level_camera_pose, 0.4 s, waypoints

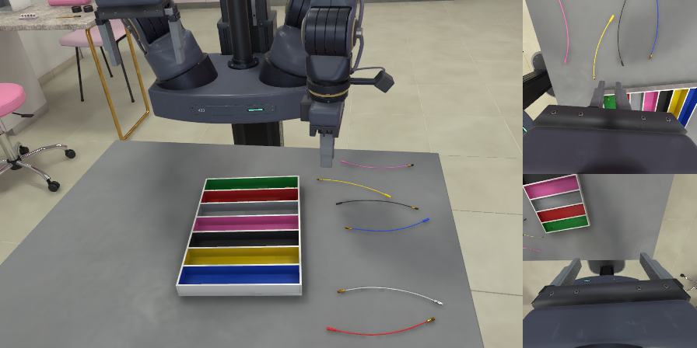R -223 246 727, 0 100 0, -99 0 13, 110. L 85 423 636, 0 100 0, -24 0 -97, 18. Camera 508, -5 58 81, 100 8 0
R444561432500600500401500513110 L521606409500600500476500403018

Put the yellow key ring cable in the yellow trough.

L548611405500600500431500428018
